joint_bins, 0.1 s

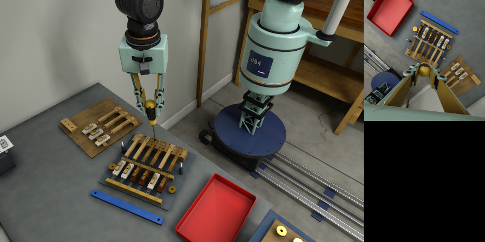R joints 4 41 100 0 40 -42, 819 -50 227, 0 0 -100, 62 -79 0, 31. Torso joints 148. Base. Camera 1207 422 785, -53 -46 -72, -66 75 1

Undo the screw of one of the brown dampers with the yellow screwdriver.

128 128 128 128 128 98 31 128 128 128 128
